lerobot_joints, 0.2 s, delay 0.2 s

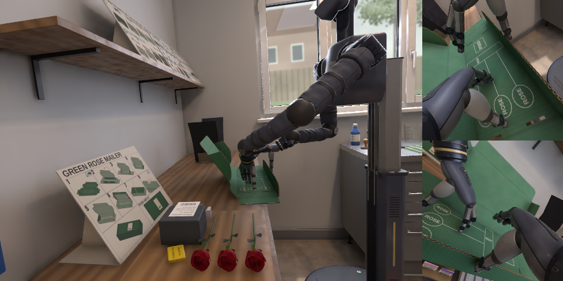R joints -9 13 -39 108 -44 -52 59, 445 -72 80, 40 -1 -92, 92 -3 40, 96, tips 18 -13 123, 21 105 124, 4 106 125, -12 107 122, -28 104 102. L joints 53 23 -89 67 96 -44 -55, 486 40 21, -8 5 -100, -7 100 5, 91, tips 15 6 125, 21 -99 126, 4 -101 125, -13 -100 122, -28 -100 105. Torso joints 903. Base. Camera 498 1214 393, 15 -98 -13, -99 -14 -8
{"right_j1.pos": -8.5, "right_j2.pos": 12.5, "right_j3.pos": -39.3, "right_j4.pos": 107.8, "right_j5.pos": -43.9, "right_j6.pos": -52.5, "right_j7.pos": 58.8, "right_grip.pos": 100, "right_thumb_x.pos": 18.3, "right_thumb_y.pos": -13.3, "right_thumb_z.pos": 122.8, "right_index_x.pos": 20.9, "right_index_y.pos": 105.5, "right_index_z.pos": 124.3, "right_middle_x.pos": 4.0, "right_middle_y.pos": 106.1, "right_middle_z.pos": 125.5, "right_ring_x.pos": -12.2, "right_ring_y.pos": 106.8, "right_ring_z.pos": 121.9, "right_little_x.pos": -28.5, "right_little_y.pos": 104.1, "right_little_z.pos": 102.4, "left_j1.pos": 53.0, "left_j2.pos": 23.2, "left_j3.pos": -88.9, "left_j4.pos": 67.3, "left_j5.pos": 95.7, "left_j6.pos": -43.7, "left_j7.pos": -54.7, "left_grip.pos": 95, "left_thumb_x.pos": 14.8, "left_thumb_y.pos": 5.8, "left_thumb_z.pos": 124.7, "left_index_x.pos": 21.3, "left_index_y.pos": -99.0, "left_index_z.pos": 125.9, "left_middle_x.pos": 3.6, "left_middle_y.pos": -101.2, "left_middle_z.pos": 124.9, "left_ring_x.pos": -12.6, "left_ring_y.pos": -100.1, "left_ring_z.pos": 121.6, "left_little_x.pos": -27.7, "left_little_y.pos": -99.7, "left_little_z.pos": 104.8, "t1.pos": 903.0, "forward.pos": 0.0, "left.pos": 0.0, "turn_left.pos": 0.0}

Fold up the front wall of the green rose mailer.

{"right_j1.pos": -3.4, "right_j2.pos": 13.6, "right_j3.pos": -38.7, "right_j4.pos": 101.8, "right_j5.pos": -41.5, "right_j6.pos": -45.0, "right_j7.pos": 58.6, "right_grip.pos": 96, "right_thumb_x.pos": 11.0, "right_thumb_y.pos": -1.7, "right_thumb_z.pos": 125.9, "right_index_x.pos": 20.9, "right_index_y.pos": 105.7, "right_index_z.pos": 124.4, "right_middle_x.pos": 4.2, "right_middle_y.pos": 106.2, "right_middle_z.pos": 125.3, "right_ring_x.pos": -12.2, "right_ring_y.pos": 107.0, "right_ring_z.pos": 121.9, "right_little_x.pos": -28.5, "right_little_y.pos": 104.1, "right_little_z.pos": 102.5, "left_j1.pos": 53.0, "left_j2.pos": 21.8, "left_j3.pos": -90.2, "left_j4.pos": 64.8, "left_j5.pos": 95.2, "left_j6.pos": -45.5, "left_j7.pos": -54.3, "left_grip.pos": 79, "left_thumb_x.pos": 14.8, "left_thumb_y.pos": 5.3, "left_thumb_z.pos": 124.8, "left_index_x.pos": 21.3, "left_index_y.pos": -98.9, "left_index_z.pos": 125.9, "left_middle_x.pos": 6.3, "left_middle_y.pos": -89.4, "left_middle_z.pos": 126.9, "left_ring_x.pos": -12.5, "left_ring_y.pos": -100.1, "left_ring_z.pos": 121.5, "left_little_x.pos": -27.7, "left_little_y.pos": -99.8, "left_little_z.pos": 104.9, "t1.pos": 902.4, "forward.pos": -0.1, "left.pos": 0.0, "turn_left.pos": 0.0}
